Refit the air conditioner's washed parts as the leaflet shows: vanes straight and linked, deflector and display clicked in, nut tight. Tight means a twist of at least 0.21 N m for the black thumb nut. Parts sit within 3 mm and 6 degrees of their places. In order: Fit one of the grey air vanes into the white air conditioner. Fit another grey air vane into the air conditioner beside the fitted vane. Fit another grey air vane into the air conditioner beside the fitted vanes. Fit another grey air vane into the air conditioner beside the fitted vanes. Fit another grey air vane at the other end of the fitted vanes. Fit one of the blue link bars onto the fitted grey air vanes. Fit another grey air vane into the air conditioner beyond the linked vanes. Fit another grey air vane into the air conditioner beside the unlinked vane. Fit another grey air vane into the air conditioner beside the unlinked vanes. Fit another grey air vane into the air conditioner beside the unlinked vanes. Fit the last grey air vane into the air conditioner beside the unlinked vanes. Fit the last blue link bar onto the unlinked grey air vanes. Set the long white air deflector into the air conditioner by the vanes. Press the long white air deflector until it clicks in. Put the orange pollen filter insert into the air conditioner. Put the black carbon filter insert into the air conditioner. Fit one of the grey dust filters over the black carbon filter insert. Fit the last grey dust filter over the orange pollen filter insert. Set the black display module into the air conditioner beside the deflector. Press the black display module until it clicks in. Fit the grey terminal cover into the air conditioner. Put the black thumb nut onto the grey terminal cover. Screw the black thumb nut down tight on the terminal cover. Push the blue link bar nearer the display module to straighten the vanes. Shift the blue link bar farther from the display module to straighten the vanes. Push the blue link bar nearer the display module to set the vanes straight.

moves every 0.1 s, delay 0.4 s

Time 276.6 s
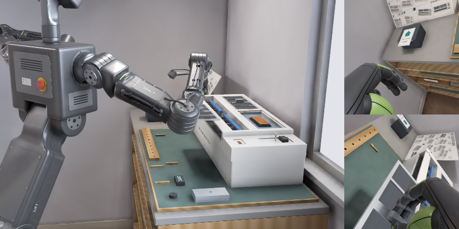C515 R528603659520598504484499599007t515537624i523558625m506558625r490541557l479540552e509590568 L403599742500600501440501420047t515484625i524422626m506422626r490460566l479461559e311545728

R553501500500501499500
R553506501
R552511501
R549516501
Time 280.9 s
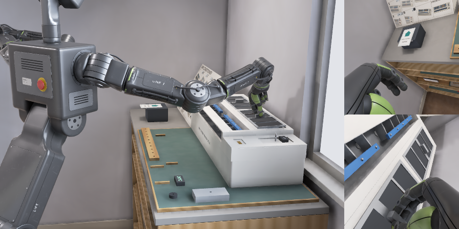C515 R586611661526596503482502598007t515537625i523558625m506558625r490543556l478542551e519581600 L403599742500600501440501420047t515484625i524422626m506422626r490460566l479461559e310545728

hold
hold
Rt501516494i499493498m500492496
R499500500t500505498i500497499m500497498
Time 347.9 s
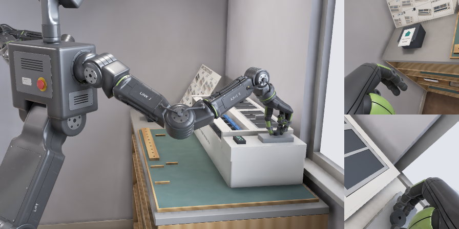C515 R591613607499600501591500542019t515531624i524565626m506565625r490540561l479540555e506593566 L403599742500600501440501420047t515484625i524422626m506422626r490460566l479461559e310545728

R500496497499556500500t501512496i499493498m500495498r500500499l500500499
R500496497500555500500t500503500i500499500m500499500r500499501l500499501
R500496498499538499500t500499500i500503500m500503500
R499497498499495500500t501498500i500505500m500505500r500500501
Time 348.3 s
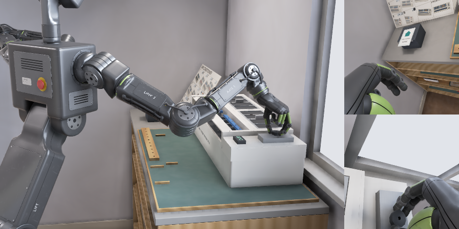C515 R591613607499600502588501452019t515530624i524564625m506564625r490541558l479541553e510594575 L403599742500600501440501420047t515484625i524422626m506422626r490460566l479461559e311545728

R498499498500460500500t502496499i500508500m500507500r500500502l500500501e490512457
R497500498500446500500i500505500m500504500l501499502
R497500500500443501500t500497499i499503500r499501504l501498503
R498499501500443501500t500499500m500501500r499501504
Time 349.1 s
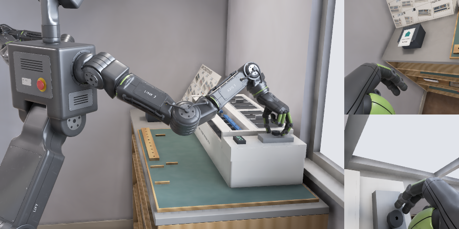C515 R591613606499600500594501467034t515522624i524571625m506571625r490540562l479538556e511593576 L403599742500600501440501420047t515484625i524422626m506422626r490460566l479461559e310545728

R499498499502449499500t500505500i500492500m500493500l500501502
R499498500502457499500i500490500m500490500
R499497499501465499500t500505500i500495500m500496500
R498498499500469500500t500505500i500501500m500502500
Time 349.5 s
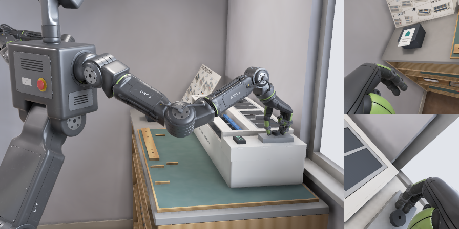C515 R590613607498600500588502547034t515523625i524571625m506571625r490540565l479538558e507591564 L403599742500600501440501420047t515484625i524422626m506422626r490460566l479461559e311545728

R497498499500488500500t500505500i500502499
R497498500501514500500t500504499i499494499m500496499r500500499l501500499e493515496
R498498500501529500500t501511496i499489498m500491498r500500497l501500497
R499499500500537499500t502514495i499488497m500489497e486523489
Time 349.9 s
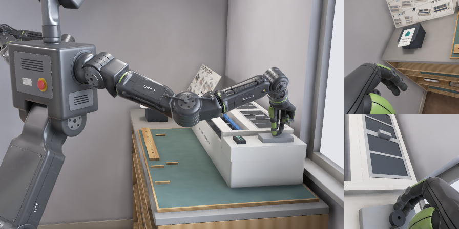C515 R591613607500600500545500589024t515528625i524567626m506566625r490540566l478539560e512584568 L403599742500600501440501420047t515484625i524422626m506422626r490460566l479461559e311545728

R499499500499544500500t502516495i498489497m500489497r500500497l501500497
R499498500500550500500t503519494i498489497m499489496r500500497l501500497
R499498500500554500500r500500497
R499498500500555499500t502519493r500500497l500500498e504507515
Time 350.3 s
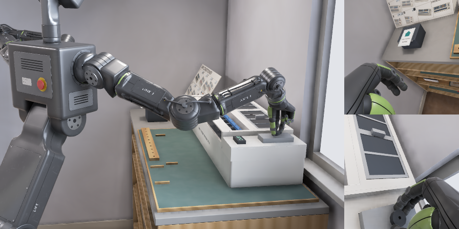C515 R591612607499600501563500577020t515530624i524565626m506566625r490540564l479539558e510587568 L403599742500600501440501420047t515484625i524422626m506422626r490460566l479461559e310545728

R499498499500555499500r500500497l500500498
R500498499500556500500
R500497498500556500500i498489496r500501498l500501498
R500497498499556500500
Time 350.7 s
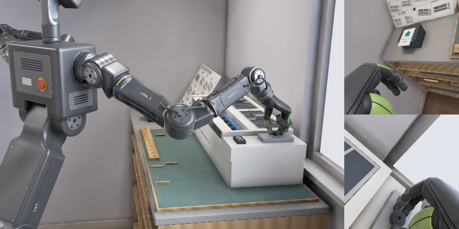C515 R591613607499600501599501512019t516530624i524565626m506565625r490540561l479539555e507593566 L403599742500600501440501420047t515484625i524422626m506422626r490460566l479461559e311545728

R500497497499555500500t501519494i498491497m500493497r499501498
R499496497499546499500t501515496i498494499m501496498r499501499l500501499
R499496498499525499500t502517495i498494498m501495498
Rt502520494i499492498m500494498r500502499l500501499
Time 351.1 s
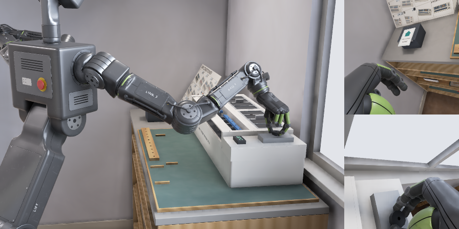C515 R591613607499600502576502435019t516529624i524563625m505563625r491540558l479540552e512594581 L403599743500600501440501420047t515484625i524422626m506422626r490460566l479461559e311545728

Rt503522493i499491497m500492497
hold
R499497498500500500500t502513496i499495498m500495498
R499497498500502500500t500502500i499499500m500499500r500499500
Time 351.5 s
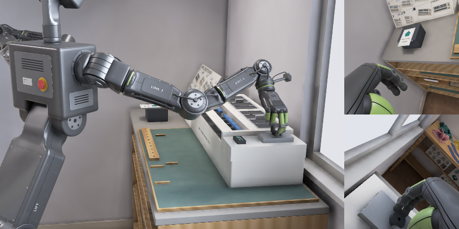C515 R591613607499600501532501405020t515529624i524563625m506564625r490541557l478541551e517588599 L403600743500600501440501420047t515484625i524422626m506422626r490460566l479461559e310545728

R499497498500495499500t500498500i500502500m500502500
R499498498500475499500t500497500i500504500m500504500
R499499499500459500500t500495500i500508500m500507500r500500502l500499501
R498499499500452501500i500506500r500500504l500499503
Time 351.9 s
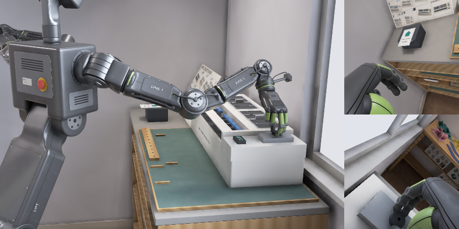C515 R591613607499600501530501405020t515528624i524563625m507564625r490543556l478541551e517587600 L403599742500600501440501420047t515484625i524422626m506422626r490460566l479461559e310545728

R498499500501450500500r500499503l501498506e486508452
R498499502501451500500t499500500r500499506
R498499502500451500500t500501500
R498499502500451500500r500500504l500500502
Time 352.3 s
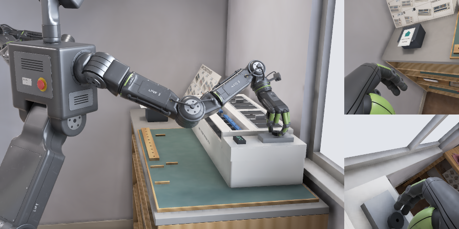C515 R591613606500600501565501424032t515523625i524569625m507569625r490542557l478541551e514592590 L403599742500600501440501420047t515484625i524422626m506422626r490460566l479461559e310545728

R498498501501451500500l500500502
R498498500501451500500r500500502
R499498499501451500500l500500502
R499498499501452500500
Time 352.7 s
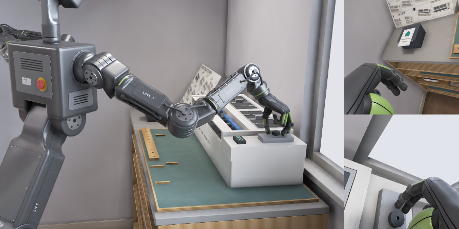C515 R591613606499600500599501487034t515522625i524571625m507571625r490540564l479539557e509594572 L403599742500600501440501420047t515484625i524422626m506422626r490460566l479461559e311545728

R499498500502454499500t500506500i500495500m500495500
R499498499502460499500
R499497499501465500500t500506500i499495500m500495500
R498498500500480500500t500505500i499500500m500499500
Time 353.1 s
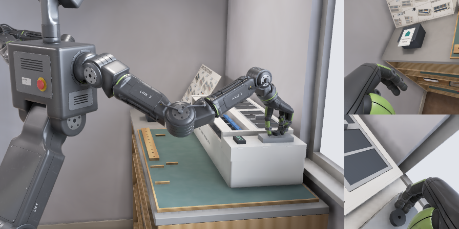C515 R591613606499600500582501557034t515522625i524571625m507571625r490541566l478539559e507591565 L403599742500600501440501420047t515484625i524422626m506422626r490460566l479461559e311545728

R497498500500506499500t500504499i499497499m500497499e497510499
R497498499500527499500t501511496i499494498m499494497r500500498l501500498e487525489
R498498499500536500500t502518493i499490497m499490496r500500497
R499498500500543500500t503519493i499490497m499488495l501500497
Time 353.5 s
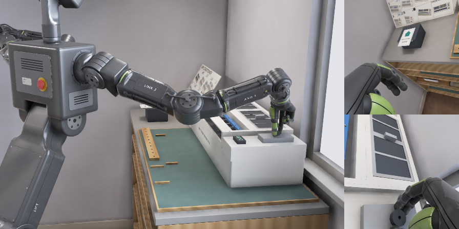C515 R591613607499600501539499592024t515528625i524567626m507567626r490541566l478539560e513583571 L403599742500600501440501420047t515484625i524422626m506422626r490460566l479461559e311545728

R499497501500550499500t502518494i499489497r500500497l501500497e490518497
R499497501500554499500m500490496r500500497
R500497500500555500500r500500497l500500498
R500497500500556500500r500500497l500500498
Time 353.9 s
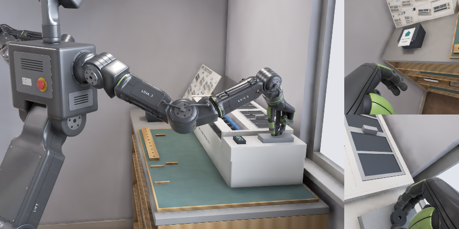C515 R590613607499600501572500569020t515531623i524566625m506567625r490541564l479539558e509589568 L403599742500600501440501420047t515484625i524422626m506422626r490460566l479461559e310545728

R500497499500556500500e514494527
R500497498499555500500i498491498m500491497r500501497l500501498
R500496497499555500500t502513496i498494499m500494498r500500498
R500496497499556499500t500505499i500499500m500499500r500500501l500500501
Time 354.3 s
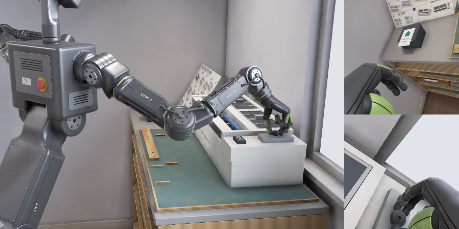C515 R590613607499600501600501496020t515531624i524565625m506565625r490540560l479539555e507595569 L403599742500600501440501420047t515484625i524422626m506422626r490460566l479461559e311545728

R500496497499546500500t500499500i500502500m500502500
R499496498499505500500t500498500i501504500m500504500
R499498498500465500500t501498500i500506500m500506500
R498500497500447500500i500503500m500503500
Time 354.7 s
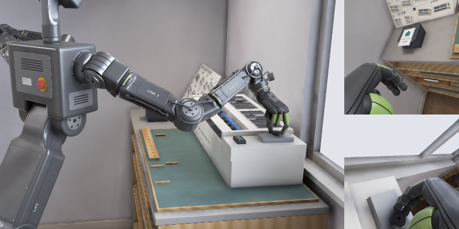C515 R591613607499600502564502423021t514529624i524564625m506565625r491541558l479540553e513593585 L403600743500600501440501420047t515484625i524422626m506422626r490460566l479461559e311545728

R497500498500443501500t500500499
R498500501500443501500
R498500502501444501500t500499500
R498499502501444500500t500498500i500501500m500501500r500500502l500500502
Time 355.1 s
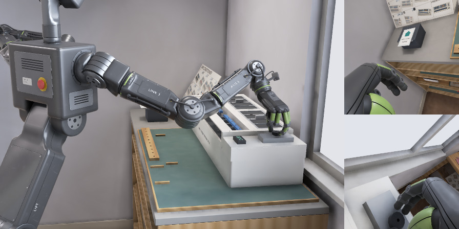C515 R591612607500600501570501429030t514525624i524569625m506570625r491540560l479539554e514592589 L403599742500600501440501420047t515484625i524422626m506422626r490460566l479461559e310545728

R499498500501444500500r500499503l501499503
R499498499501445500500t501498500
R499498498501448499500t501503500i499496500m500496500r499500505l500500504
R499498499502456499500t501507500
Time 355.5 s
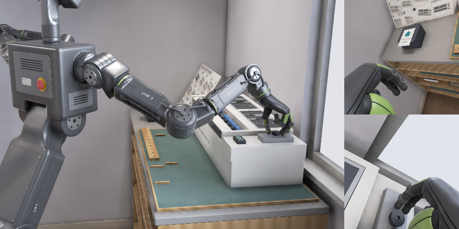C515 R590613607499600500600501504030t514525624i524569625m506570625r491540560l479539554e508594570 L403599742500600501440501420047t515484625i524422626m506422626r490460566l479461559e311545728

R499498499502463500500t500503500i500496500m500496500
R498498499501468500500t500503500i500501500m500496500
R498498499500484500500t500502501m500501500
R498498500500510499500e496511497
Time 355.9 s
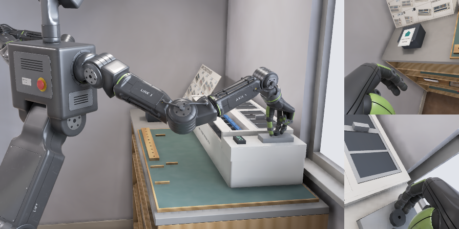C515 R591613606499600500568500574029t515525624i524569625m506569625r490540565l479539559e508589566 L403599742500600501440501420047t515484625i524422626m506422626r490460566l479461559e311545728

R497498500500528499500t500503500
R498498500500536500500t500505498i500497499m500496499r500500499l501500499e485523488
R499498501500544500500t501513496i499493499m500492498r500500497l501500497
R499499501500550500500t502519493i498489497m500488496
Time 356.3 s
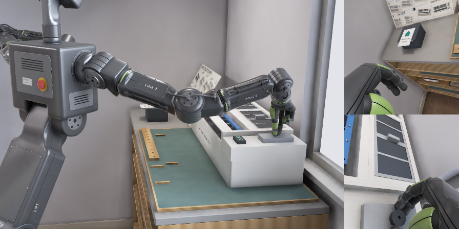C515 R591613607499600501541500591024t515529624i524569625m506567625r490540566l478539560e514582571 L403599742500600501440501420047t515484625i524422626m506422626r490460566l479461559e311545728

R499498501500553499500r500500497l501500497e496512505
R499498501500555499500t502519494r500500497l501500497
R500498500500555500500i499491498
R500498499500555500500r500500497l500500498
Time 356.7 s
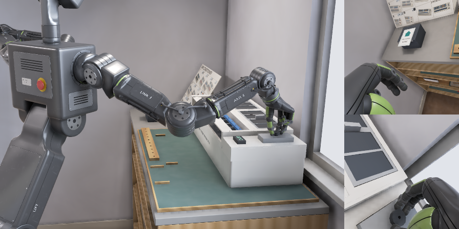C515 R590613606499600501580500560022t515531624i524568625m506567625r490540565l479539559e508591566 L403599742500600501440501420047t515484625i524422626m506422626r490460566l479461559e310545728

R501497498500556500500t503520493r500501497l500500498
R501497498500556500500
R501497498499556500500t503520493r500501498l500501498
R500497497499549500500
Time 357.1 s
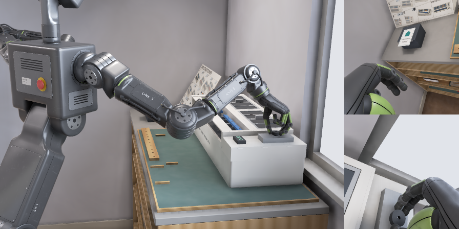C515 R590613607499600501597501474020t515530624i523566625m507565625r490540561l479539555e508595572 L403599742500600501440501420047t515484625i524422626m506422626r490460566l479461559e311545728

R500496497499528500500
Rt503522492i499493498m499492497r500501499l500501499
hold
Rt504521493r500501499l500501499
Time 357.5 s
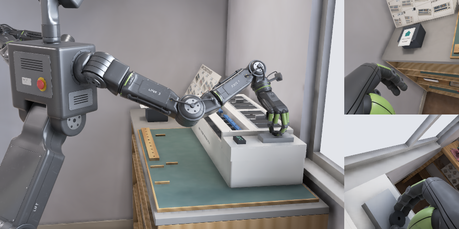C515 R591613608500600502546502411020t515530624i523565625m507565625r490541558l479540553e515592592 L403600743500600501440501420047t515484625i524422626m506422626r490460566l479461559e311545728

R499497497500501500500t502514496i499496499m500495498
R500497497500503500500t500503500i500499500m500499500
R500497497500497500500t500499500i500501500m500502500r500499501l500499501
R499498497500478501500t500497500i500504500m500504500
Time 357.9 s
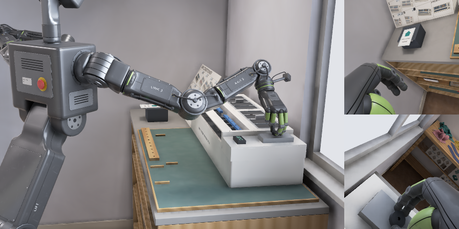C515 R591613608500600501532501405020t514530624i523565625m506565625r490542557l478541551e516588599 L403599742500600501440501420047t515484625i524422626m506422626r490460566l479461559e310545728

R498499498500460501500t500497499i500506500m500505500
R498499498500453501500i500503500
R498499499500451501500
R498499500500450501500t500499500e486503454
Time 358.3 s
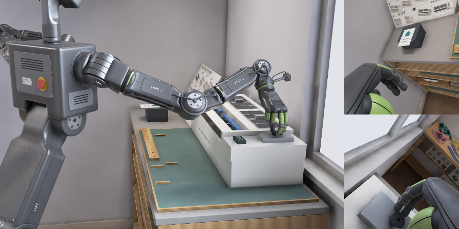C515 R591613607501600501537501407024t514526625i523566625m506566625r490541557l478541552e516588599 L403599743500600501440501420047t515484625i524422626m506422626r490460566l479461559e310545728

R498499501501451501500r500500503l501499502
R498499501501451501500t501499500i500501500m500501500r500499504l501499505
R499499500501451500500
R499498499501451500500r500500502l500500503
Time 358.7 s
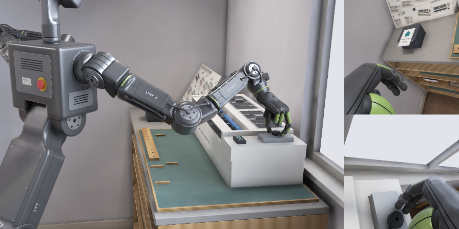C515 R591613606500600501587500451031t514524624i523570625m506570625r490541557l478540552e511595581 L403599742500600501440501420047t515484625i524422626m506422626r490460566l479461559e310545728

R499498499501451500500r500500502l500500502
R499498499501452500500r500500502
R499498499501454499500t500507500i500493500m501496500r500500504l501500502
R499498498501460499500t500509500i500491500
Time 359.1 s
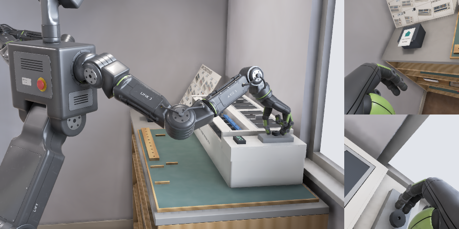C515 R591613607499600501599501513033t515523624i523571625m506571625r490540561l479539556e507594567 L403599742500600501440501420047t515484625i524422626m506422626r490460566l479461559e311545728

R499498498501464500500t500503500i500496500m500496500
R498498499500477500500t500503500i500502500m500495500
R498498500500504500500t500501500i500497499m500499500e498507502
R498498500500525500500t501510497i499492498m500497498r500500498l500500498e488523492
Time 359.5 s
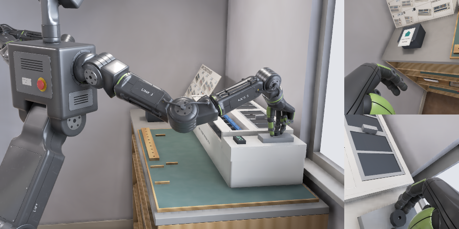C515 R591613607499600500567500574030t515524624i523569625m506570625r490540564l479539558e509588567 L403599742500600501440501420047t515484625i524422626m506422626r490460566l479461559e311545728

R497498499500535499500t501516495i499490498m500494497r500500497
R498498500500543499500t502517495m499492497l500500497
R499497500500549500500t503518494i498489497m499491497r500500497e489518497
R499497500500553500500r500500497l501501498
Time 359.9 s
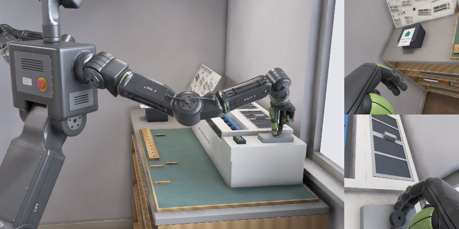C515 R591613607499600501544500590023t515529624i524567625m506566626r490540566l479539559e513584571 L403600742500600501440501420047t515484625i524422626m506422626r490460566l479461559e311545728

R500497500500555500500t503518494i498487496m500490496l501501498
R500497500500555499500m500491497r500500497l500501498
R500497499500556499500t502519494i498488497l500500498
R500497498500556500500r500500497l500500498
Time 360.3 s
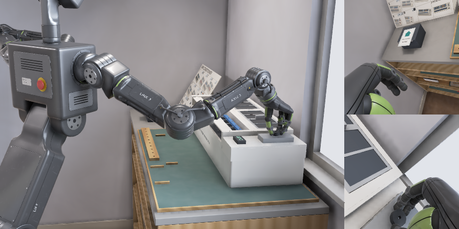C515 R590613607499600501592500538020t515531623i524566626m506566625r491540562l479539556e507594567 L403599742500600501440501420047t515484625i524422626m506422626r490460566l479461559e310545728

R500497498499556500500
R500497497499555500500m500493497r499501498l500501498
R500496497499551500500
R499496497499532499500
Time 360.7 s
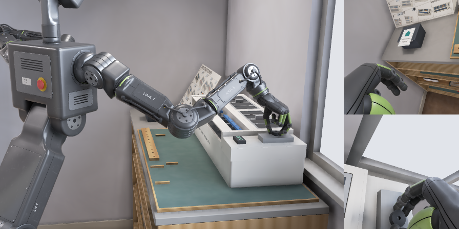C515 R591613607499600502591501457019t515530624i524565625m506565625r491540559l479540553e509596575 L403599742500600501440501420047t515484625i524422626m506422626r490460566l479461559e311545728

Rt503522492i498491497r500502499l500501499
hold
hold
R499497497500502500500t503516495i499493498m500495498
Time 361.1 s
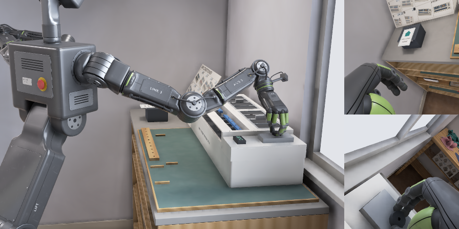C515 R591613607499600502542502409020t514529624i524563625m506564625r490541557l479541552e516590597 L403600743500600501440501420047t515484625i524422626m506422626r490460566l479461559e310545728

R499497497500500500500t501506499i500498500m500498500
R499497498500482500500t500499500i500501500m500501500r500499500
R499499498500463500500t500497500i500503500m500503500
R498500498500453500500t499496500i500505500m500506500
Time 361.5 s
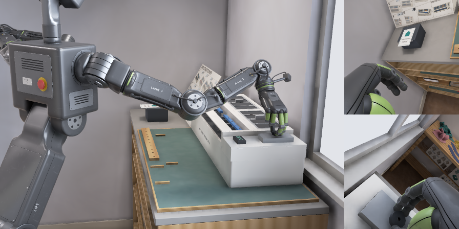C515 R591613607500600501532501405020t514529624i524564625m506564625r490542556l478542551e516588600 L403599742500600501440501420047t515484625i524422626m506422626r490460566l479461559e310545728

R498500499500450500500t499496500i500507500m500506501r500498503l500500503
R498499501500450500500i500505500r500499506l501498505
R498499502500450500500i500502500r500499505l501497505
R498499501500450500500t501500500l500498504
